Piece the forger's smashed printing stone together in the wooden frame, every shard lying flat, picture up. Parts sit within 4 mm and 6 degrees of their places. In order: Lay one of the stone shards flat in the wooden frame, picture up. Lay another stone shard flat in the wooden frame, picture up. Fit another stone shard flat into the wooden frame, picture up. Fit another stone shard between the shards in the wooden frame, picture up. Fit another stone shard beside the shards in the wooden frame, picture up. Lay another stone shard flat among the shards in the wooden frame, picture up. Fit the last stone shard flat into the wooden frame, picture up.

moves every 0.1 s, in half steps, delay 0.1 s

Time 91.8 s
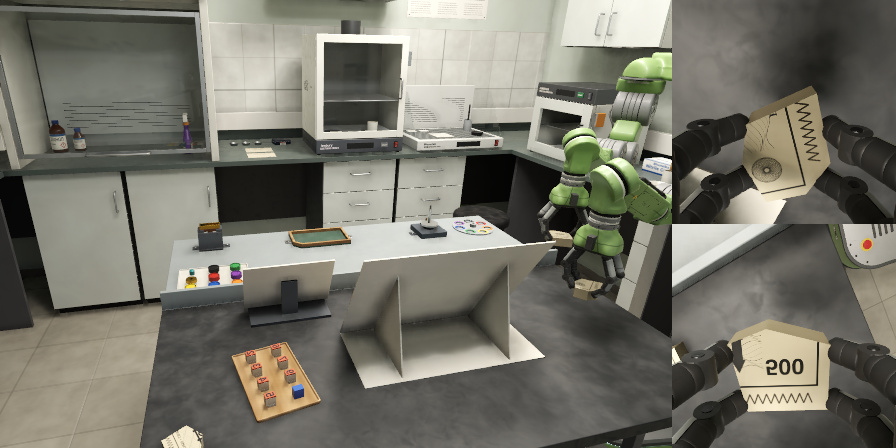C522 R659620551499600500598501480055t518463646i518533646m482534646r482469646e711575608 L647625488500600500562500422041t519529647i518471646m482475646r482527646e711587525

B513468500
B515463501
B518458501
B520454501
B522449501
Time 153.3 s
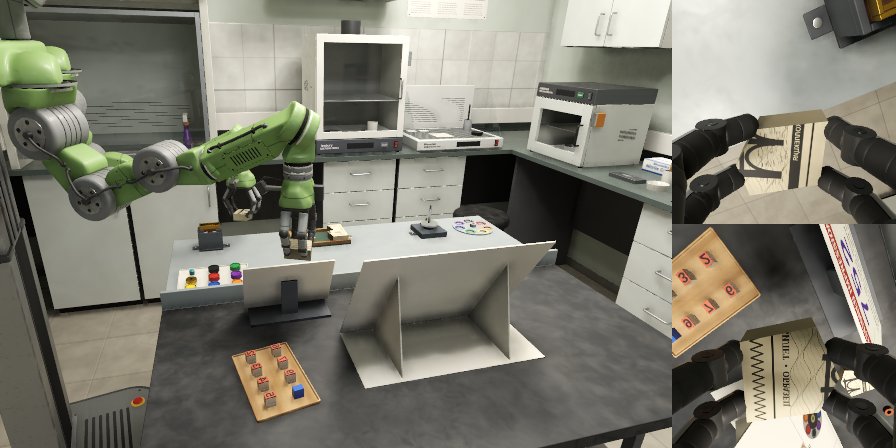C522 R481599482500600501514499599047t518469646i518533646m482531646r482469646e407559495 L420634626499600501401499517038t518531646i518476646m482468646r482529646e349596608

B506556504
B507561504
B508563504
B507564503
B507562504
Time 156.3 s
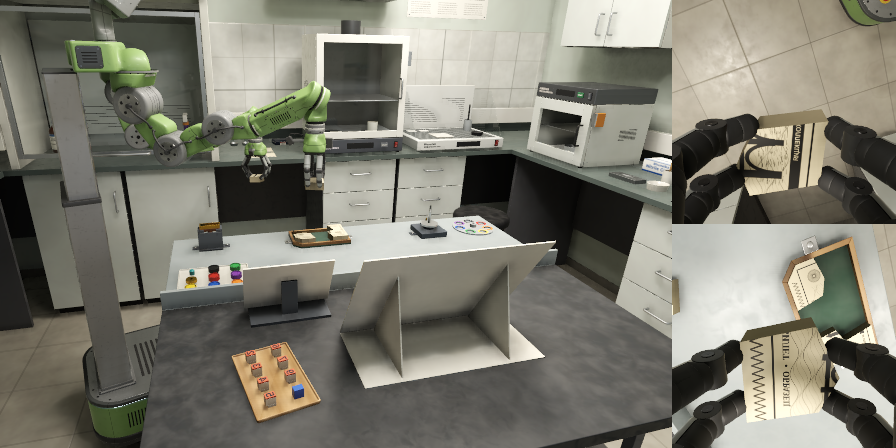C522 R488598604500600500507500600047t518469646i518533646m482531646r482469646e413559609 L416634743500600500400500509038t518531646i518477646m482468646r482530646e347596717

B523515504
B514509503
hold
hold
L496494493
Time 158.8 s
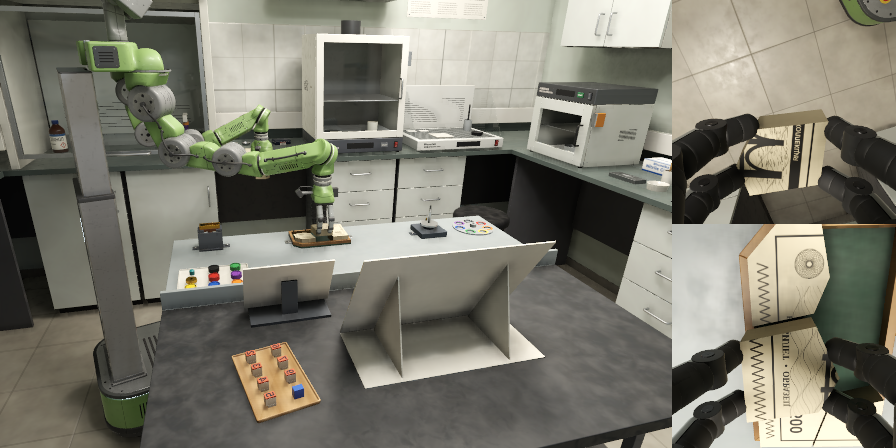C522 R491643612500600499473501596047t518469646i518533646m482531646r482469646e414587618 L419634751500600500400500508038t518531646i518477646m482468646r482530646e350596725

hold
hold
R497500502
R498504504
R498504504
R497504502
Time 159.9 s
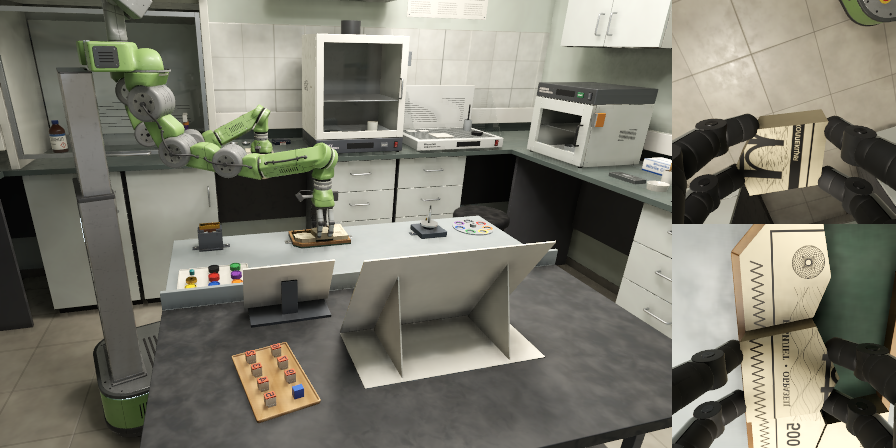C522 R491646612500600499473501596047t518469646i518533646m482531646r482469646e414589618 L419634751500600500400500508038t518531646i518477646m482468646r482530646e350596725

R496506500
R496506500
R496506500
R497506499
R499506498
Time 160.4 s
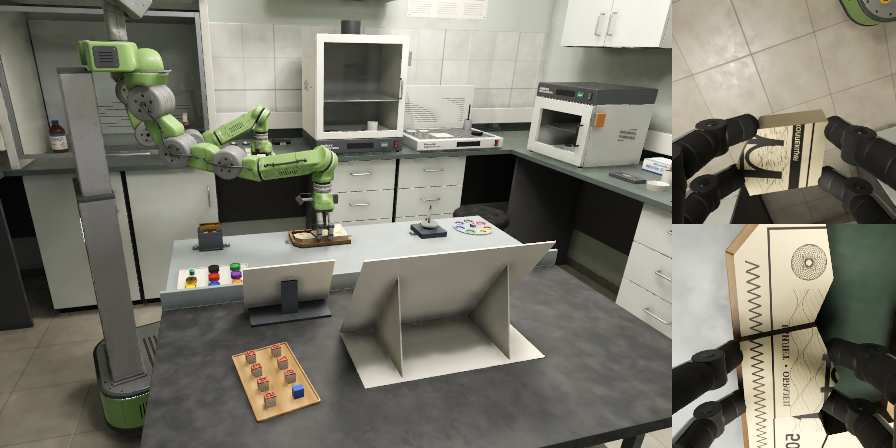C522 R491649612500600499473501596047t518469646i518533646m482531646r482469646e413590618 L419634751500600500400500508038t518531646i518477646m482468646r482530646e350596725

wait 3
Rt500507498i500489498m500490498r500510498
Rt500501500i500499500m500499500r500501500
Rt500499500i500501500m500501500r500499500
Rt500498500i500501500m500501500r500499500
R497496499502500499500t500498500i500502500m500502500r500498500
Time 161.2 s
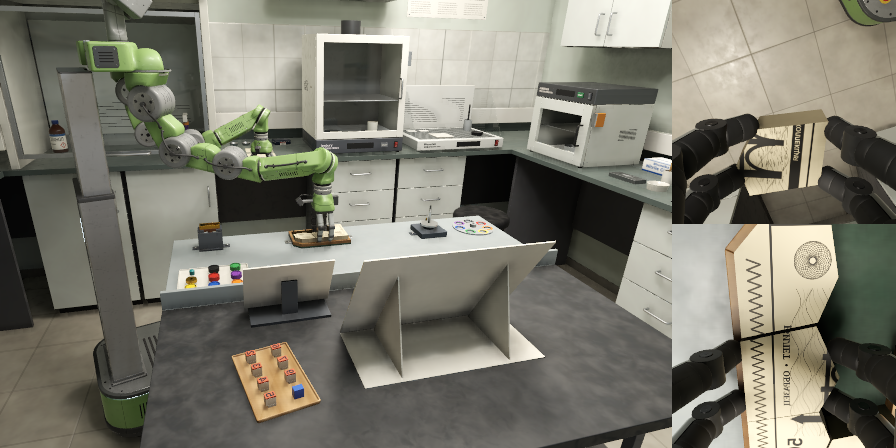C522 R491650612500600499473501596052t518468646i518535646m482533647r482467647e414590618 L419634751500600500400500508038t518531646i518477646m482468646r482530646e350596725

R497492499t500498500i500502500m500502500r500497500
R496476500t500493500i500508500m500508500r500492500
R496458500t500493500i500507500r500493500
R497438502500508500500i500504500m500505500e506466501 Le503500501
R497428502500518500500i500499500
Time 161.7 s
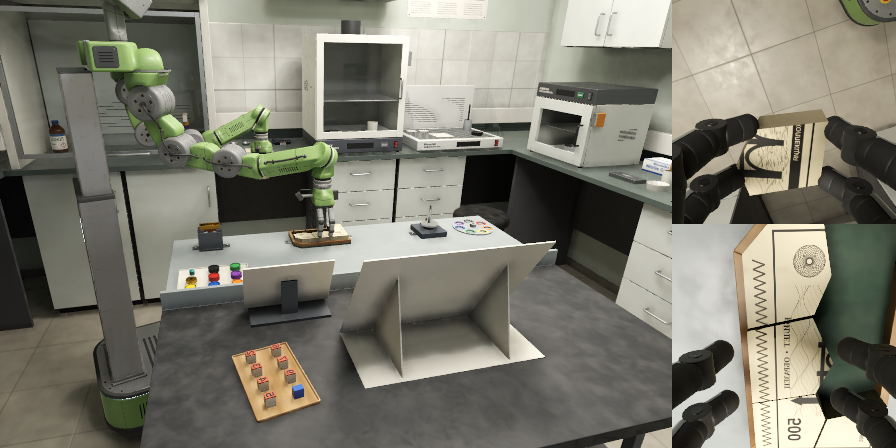C522 R491642612500600500475500597066t518460646i518542647m482540647r482460647e414586618 L419634751500600500400500508038t518531646i518477646m482468646r482530646e350596725

R497446499500524500500i500499500
R496474500500524500500
R498490501500516500500
R498496501
hold
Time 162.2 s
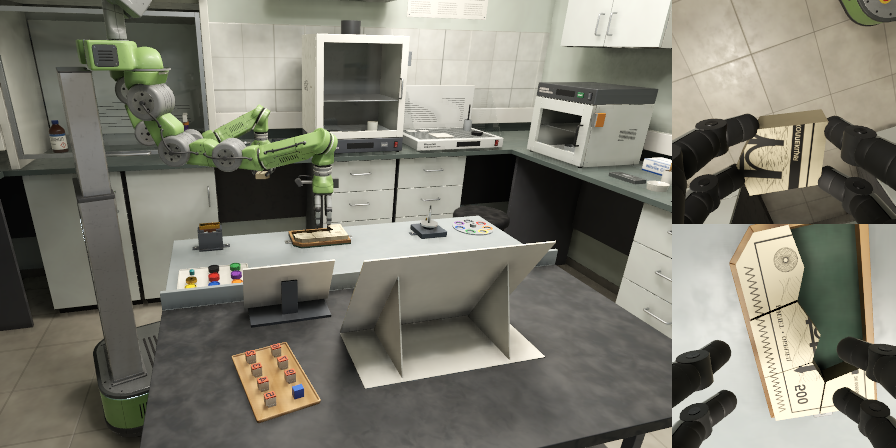C522 R491634612500600500491500600066t518460646i518541647m482541647r482459647e414583618 L419634751500600500400500508038t518531646i518477646m482468646r482530646e350596725

hold
hold
B503500499
B507499497
B512499495
B517498493
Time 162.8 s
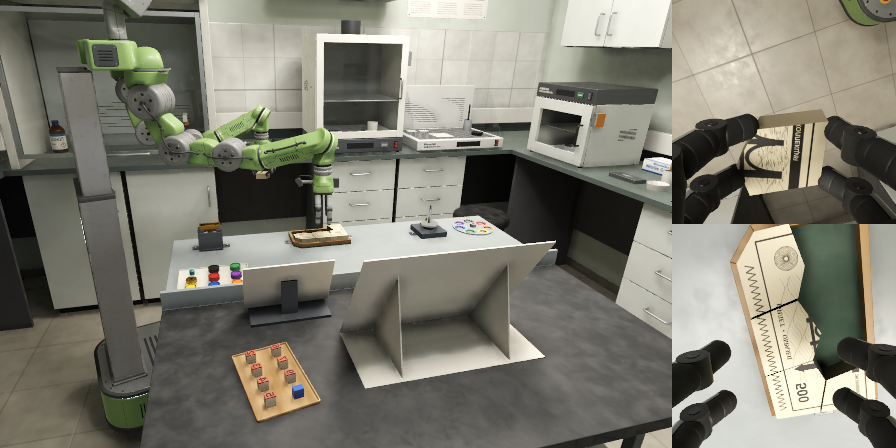C522 R492634612501600500491500600066t518460646i518541647m482541647r482459647e417583618 L420634751500600500400500509038t518531646i518477646m482468646r482530646e353596726

B522498490
B526497488
B530497487
B534497485
B538496483
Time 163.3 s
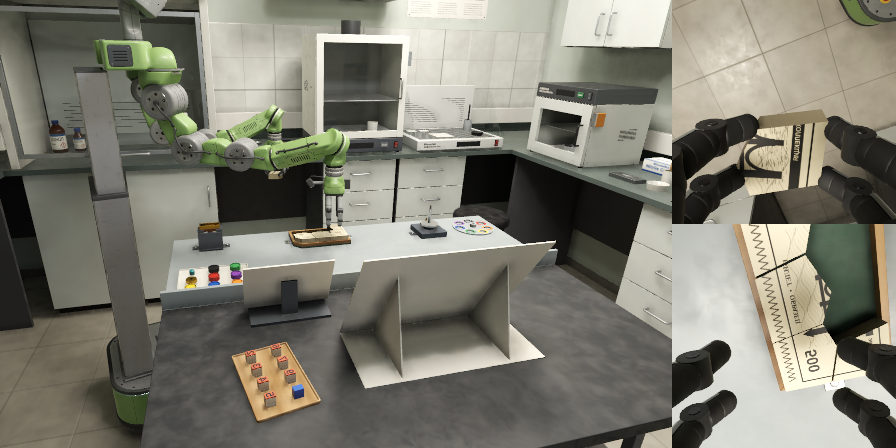C522 R503634610500600500496500600066t518460646i518541647m482541647r482459647e428583620 L437634752500600500401500513038t518531646i518477646m482468646r482530646e370596730

B542495482
B545495481
B547495479
B549495478
B552494477
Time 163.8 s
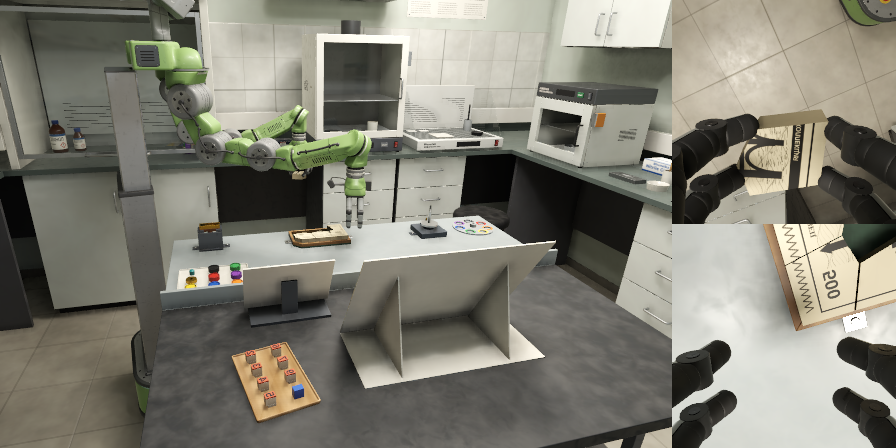C522 R521634606500600500503500600066t518460646i518541647m482541647r482459647e448583621 L467634752500600500402500520038t518531646i518477646m482468646r482530646e398596736

B553494476
B554494476
B555494476
B556493475
B555493475
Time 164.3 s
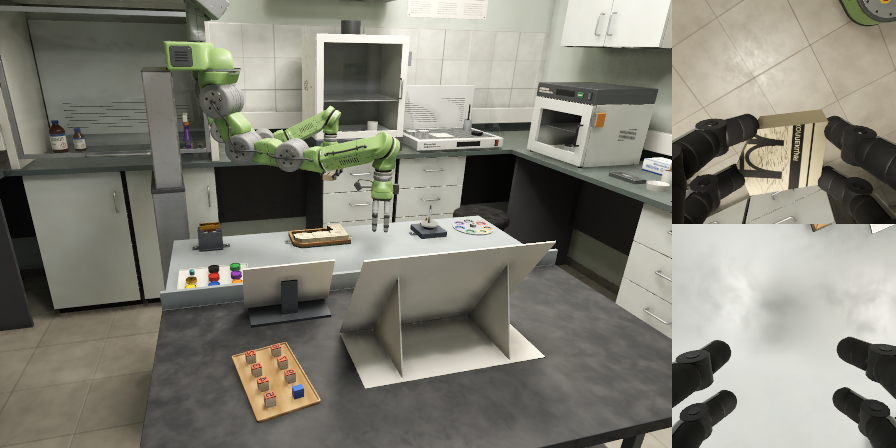C522 R543634599500600500512500599066t518460646i518541647m482541647r482459647e472583620 L502634750500600500404500529038t518531646i518477646m482468646r482530646e433596739

B555494476
B554494477
B552494477
B550494478
B548495479
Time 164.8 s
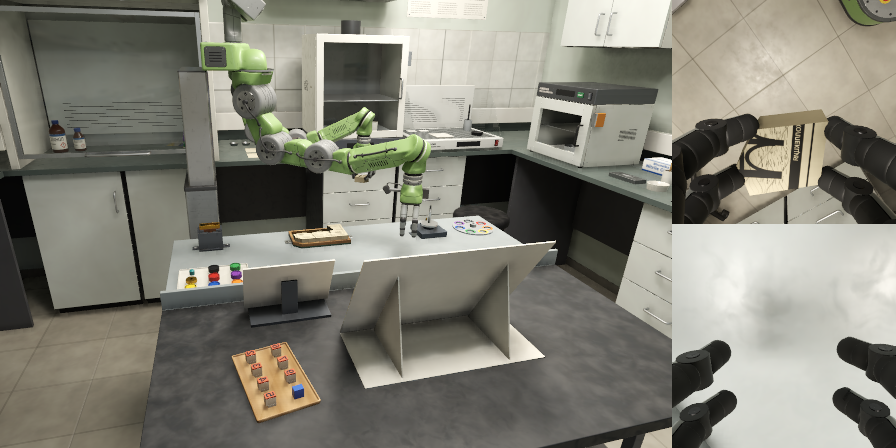C522 R565634590500600500521500598066t518460646i518541647m482541647r482459647e495583618 L537634744500600500407500538038t518531646i518477646m482468646r482530646e467596739

B545495480
B541495481
B538496483
B535497484
B531497486
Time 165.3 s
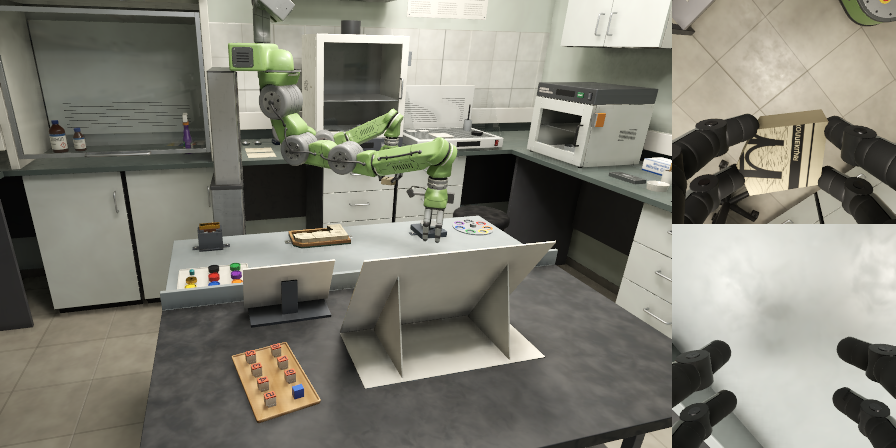C522 R581634581500600500528500596066t518460646i518541647m482541647r482459647e513583614 L564634737500600500410500544038t518531646i518477646m482468646r482530646e493596738

B527497488
B522498491
B517498492
R494496502 B513499494
B508499497
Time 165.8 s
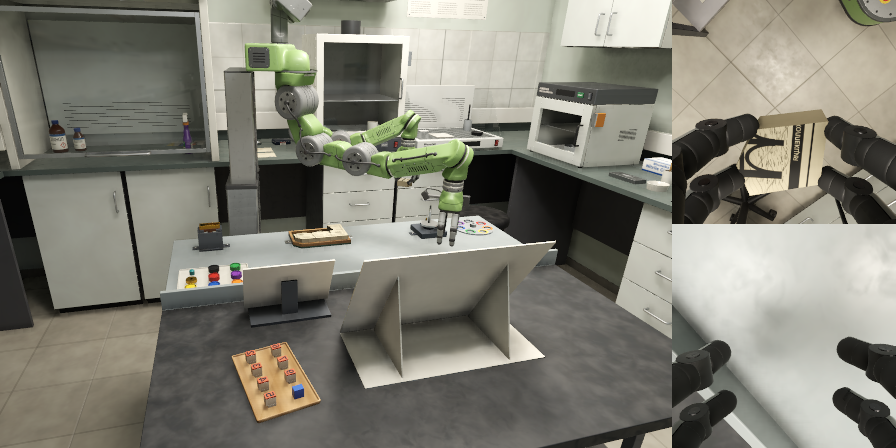C522 R589634576500600500532500595066t518460646i518541647m482541647r482459647e521583612 L579634732500600500412499548038t518531646i518477646m482468646r482530646e506596736

hold
hold
hold
hold
hold
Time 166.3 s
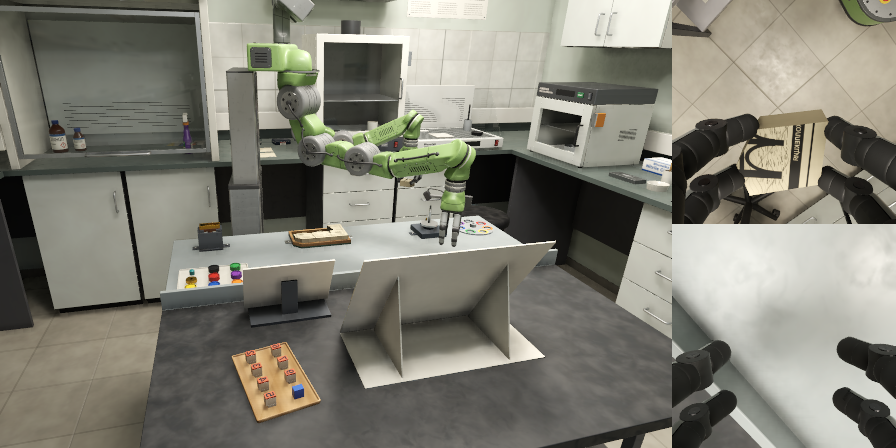C522 R589634576501600500532500595066t518460646i518541647m482541647r482459647e522583612 L580634732500600500412500548038t518531646i518477646m482468646r482530646e507596736

hold
R480500484500508500500t500499500m500501500
R459498465500518500500
R440500446500528500500
R426500431500534500500
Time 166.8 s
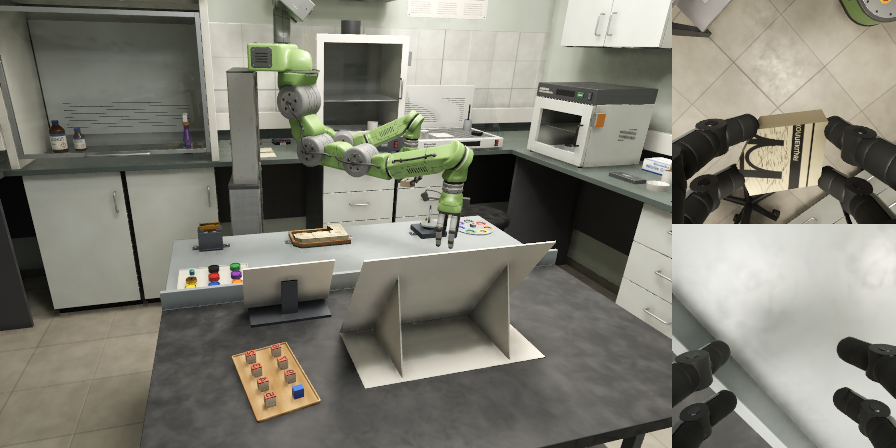C522 R585634570500600500541500591066t518459646i518541647m482541647r482459647e518585609 L580634732500600500412500548038t518531646i518477646m482468646r482530646e507596736

R418502422500538500500
R415502419500540500500
R415502419498540501500
R415502419498540501500
R415504419500542500500
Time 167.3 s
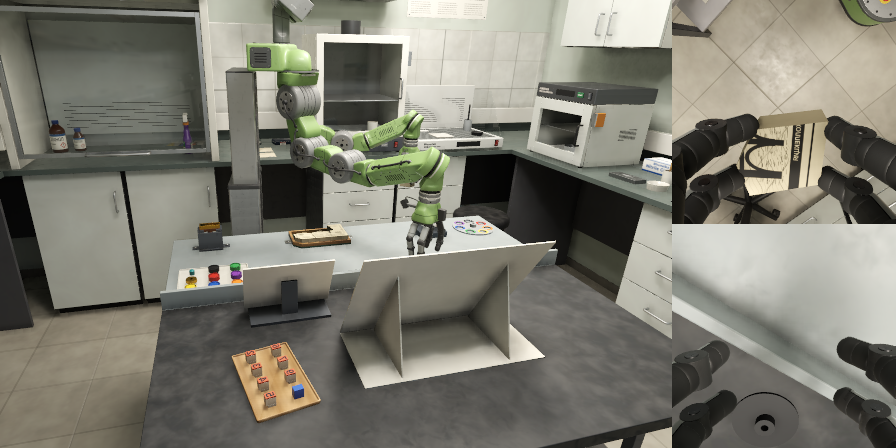C522 R562636548500600500571500571067t518459646i518541647m482541647r482459647e507588601 L580634732500600500412500548038t518531646i518477646m482468646r482530646e507596736

R414502417500542500500
R414500417498540501500
R413502418498540501500
R415502419498540501500
R417504420500540500500
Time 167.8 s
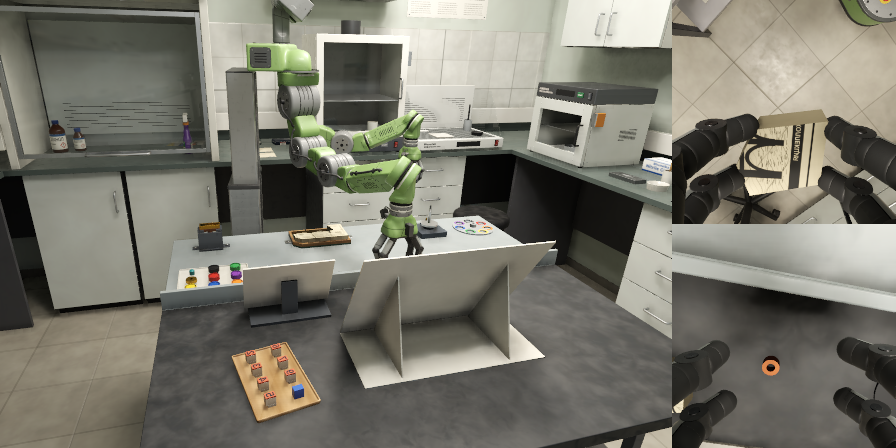C522 R539637525500600500593500538067t518459646i518541647m482541647r482459647e499587589 L580634732500600500412500548038t518531646i518477646m482468646r482530646e507596736

R421510424500536500500
R430516433498532501500
R451522455498524501500
R472526478498514501500
R489516493
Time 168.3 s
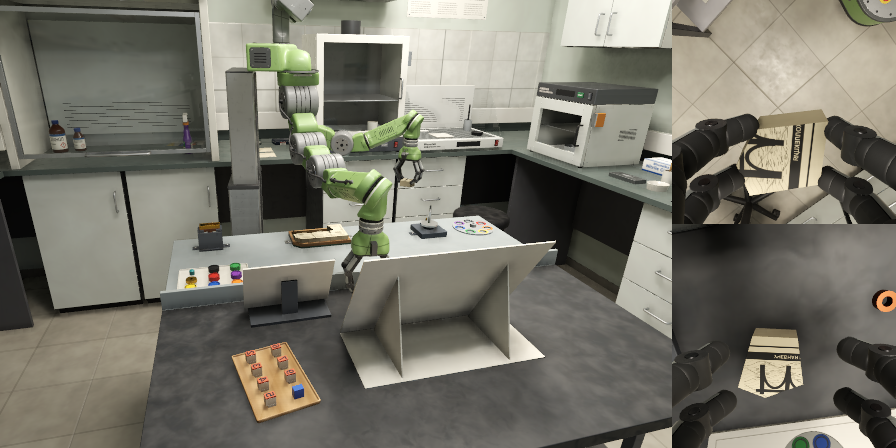C522 R522642508500600501600500510067t518459646i518541647m482541647r482459647e493585579 L580634731500600500412500548038t518531646i518477646m482468646r482530646e507596736

hold
hold
hold
R497512502
R494524502
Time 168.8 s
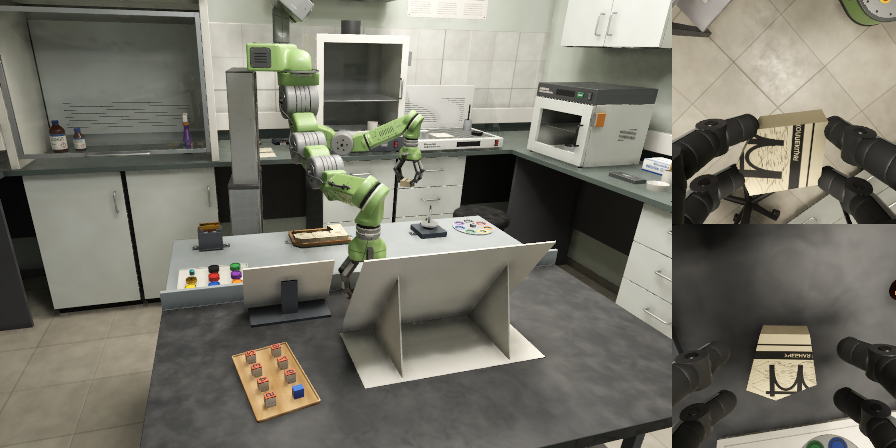C522 R522644507500600500600500509067t518459646i518541647m482541647r482459647e493586579 L580634732500600500412500548038t518531646i518477646m482468646r482530646e507596736

R494528502
R497524502499500498500
R498520504
R497512502
R498504501
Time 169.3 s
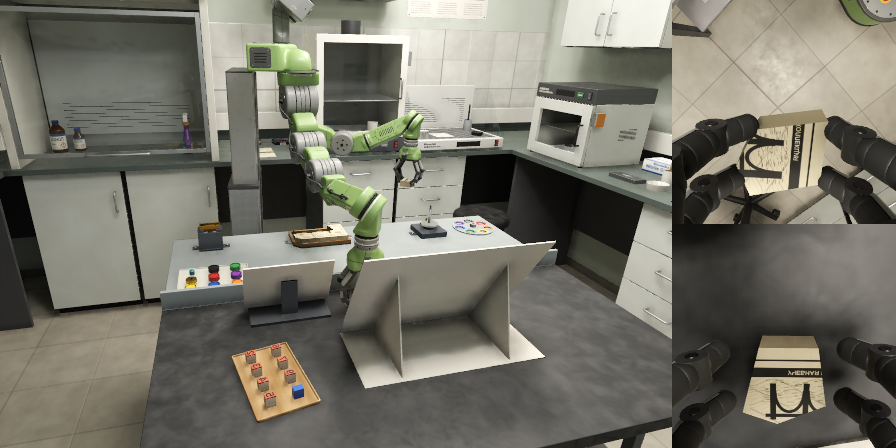C522 R521651507500600500600500509067t518459646i518541647m482541647r482459647e493589579 L580634732500600500412500548038t518531646i518477646m482468646r482530646e507596736

hold
hold
hold
R497498502t500505500i500495500m500495500r500505500
hold
Rt500505500i500495500m500495500r500505500
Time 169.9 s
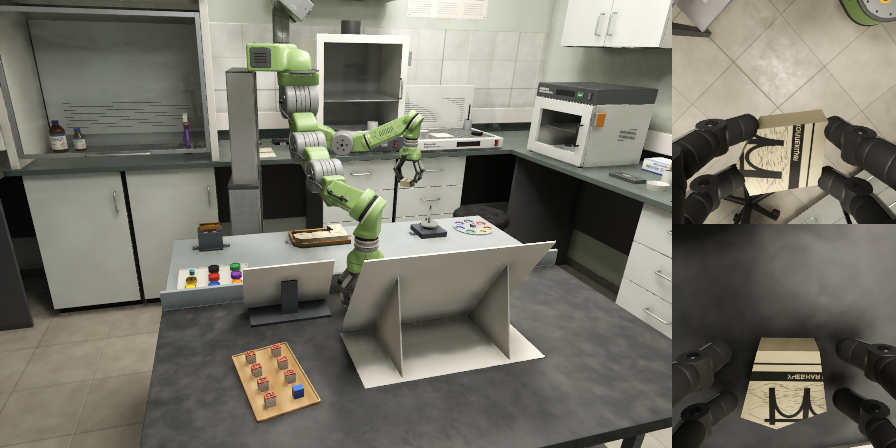C522 R521651507500600500600500509060t518462646i518538647m482538647r482462647e493589579 L580634732500600500412500548038t518531646i518477646m482468646r482530646e507596736

Rt500505500i500495500m500495500r500505500
Rt500505500i500495500m500495500r500505500
Rt500505500i500495500m500495500r500505500
Rt500505500i500495500m500500499r500500499
Rt500505500i500495500m500501500r500500499
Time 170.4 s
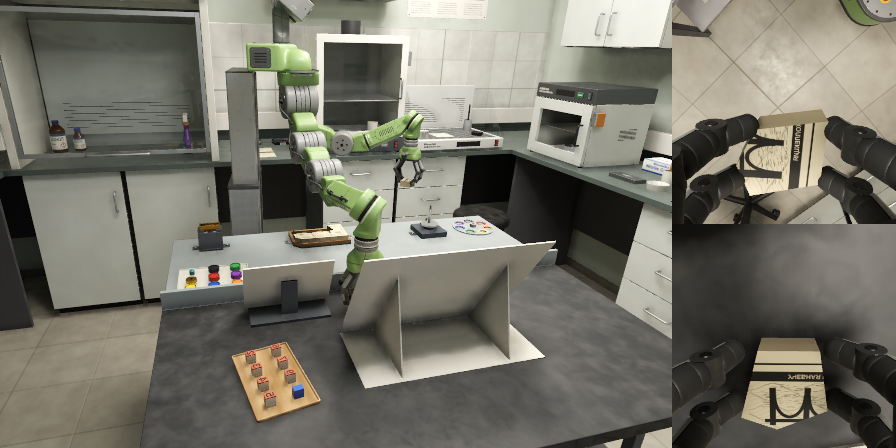C522 R521651507500600500600500509046t518470647i518531647m482535647r482466647e493589579 L580634732500600500412500548038t518531646i518477646m482468646r482530646e507596736

Rt500505500i500495500
Rt500505500i500495500
Rt500505500i500499500r500500501
Rt500505500i500501500
Rt500503499i500494499m500495499r500505500
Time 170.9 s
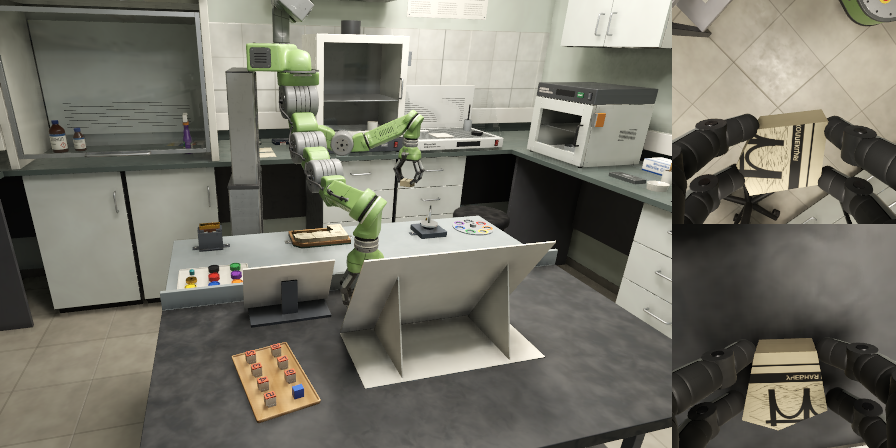C522 R521651507500600500600500509036t518476647i518529647m482536647r482465647e493589579 L580634732500600500412500548038t518531646i518477646m482468646r482530646e507596736

Rt500506498i500485496m500487498r500513498
Rt500508497i500481495m500484497r500515497
Rt500509497i500483495
Rr500515497
Rt500510497r500515496
Rm500486497
R498490501i500483495m500485497r500516497
R498468501t500511496r500516496
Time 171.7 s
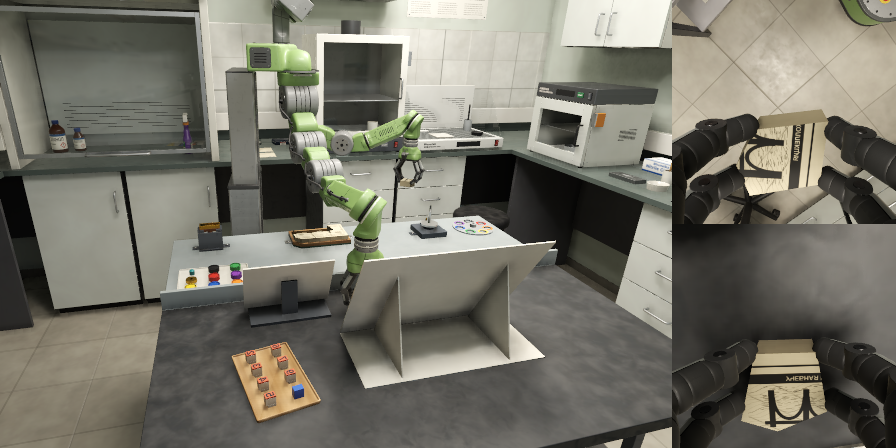C522 R521651507500600500600500509033t518477646i518526647m482533646r482468646e493589579 L580634732500600500412500548038t518531646i518477646m482468646r482530646e507596736

R502442506i500482494m500484496
R510418520500498500500t500512496i500481494m500483496r500518496
R523410540500494500500t500513496i500479493m500481495r500520495
R544426567500490500500
R560452587503486501500
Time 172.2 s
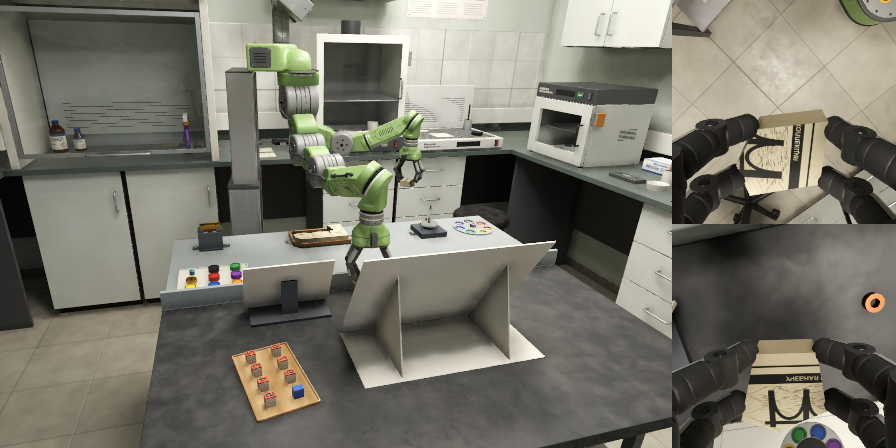C522 R527632515500600499599500513033t518477646i518526646m482532646r482468646e495585584 L580634732500600500412500548038t518531646i518477646m482468646r482530646e507596736

R570478600503484501500
R572494603502484499500
R572498603502482499500e521504560 Le502502499
R572498603501482502500
R573498605501484502500
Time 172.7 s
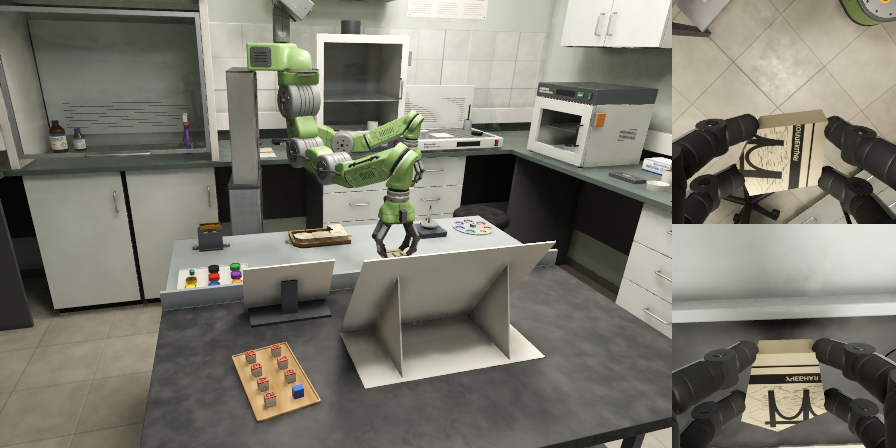C522 R547630542500600499596500528033t518477646i518526646m482532646r482468646e500588601 L580634732500600500412500548038t518531646i518477646m482468646r482530646e507596736

R572498606502484499500
R569498605502482499500
R563498607502482499500
R553496613502484499500
R539496617502482499500
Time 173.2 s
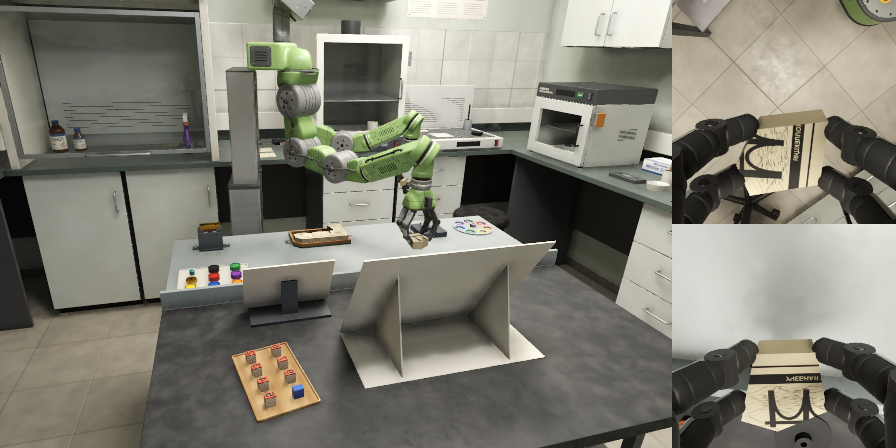C522 R565630571500600499590500543033t518477646i518526646m482532646r482468646e505591614 L580634732500600500412500548038t518531646i518477646m482468646r482530646e507596736

R522498621502482499500
R505498624500482500500
R489498625500482500500
R474496623503482501500
R463496621503482501500
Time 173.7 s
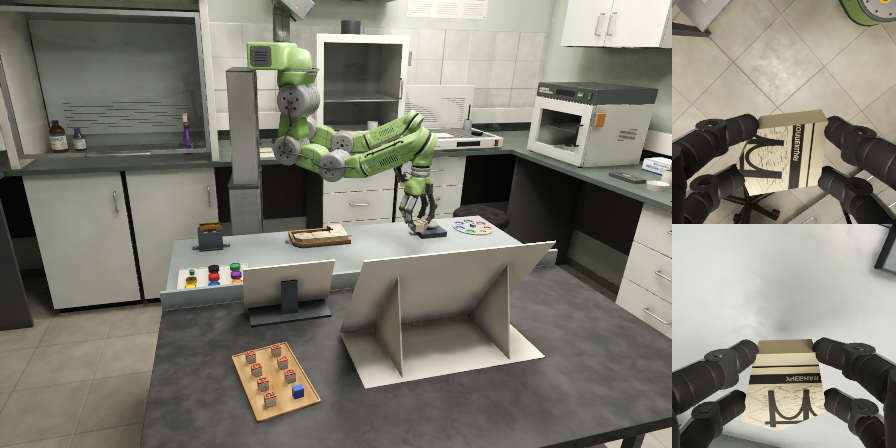C522 R566630604500600499582500558032t518477646i518526646m482532646r482468646e498594630 L580634732500600500412500548038t518531646i518477646m482468646r482530646e507596736

R456498618503484501500
R452500615503484501500
R452500615501484502500
R455504609501484502500e449500525 Le503502501
R460512594501486502500
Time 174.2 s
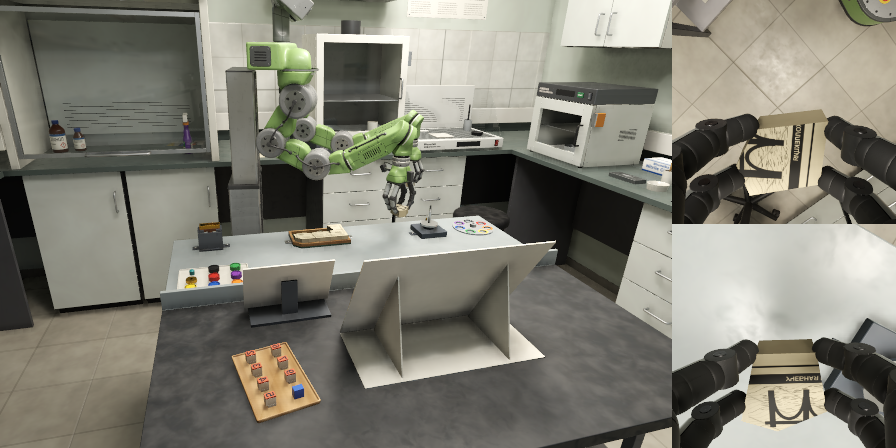C522 R554630636500600499572500570032t518477646i518526646m482532646r482468646e482595640 L580634732500600500412500548038t518531646i518477646m482468646r482530646e507597736

R471520566503492501500
R483522537503496501500
R492514514
hold
hold
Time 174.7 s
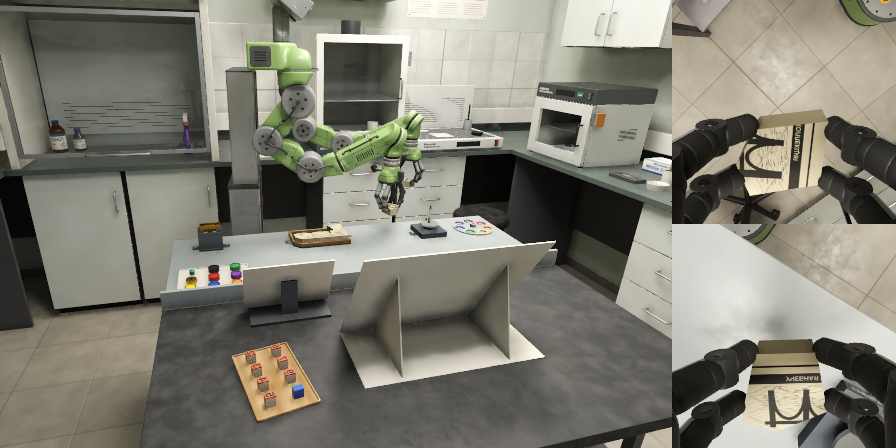C522 R550634645500600500569500573032t518477646i518526646m482532646r482468646e478599642 L580634732500600500412500548038t518531646i518477646m482468646r482530646e507597736

hold
hold
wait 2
R497500499
hold
hold
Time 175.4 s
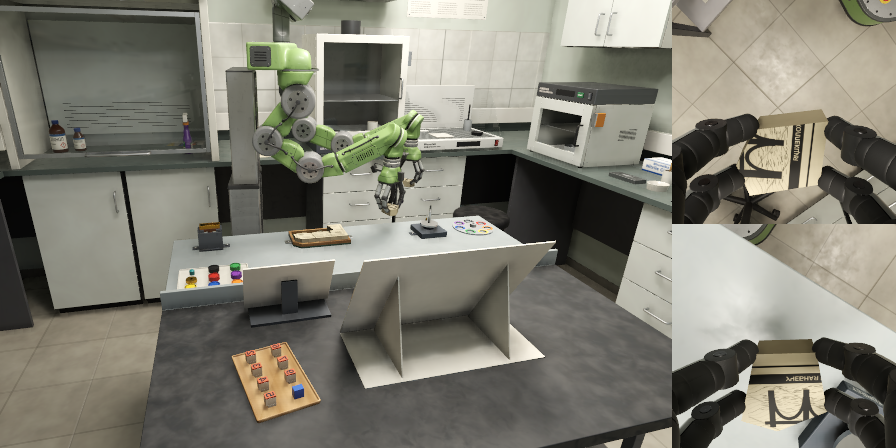C522 R550635645500600500569500573032t518477646i518526646m482532646r482468646e478599642 L580634732500600500412500548038t518531646i518477646m482468646r482530646e507597736

hold
B498500496
B494501487
B489502475
R494496499 B484504464
B479505453
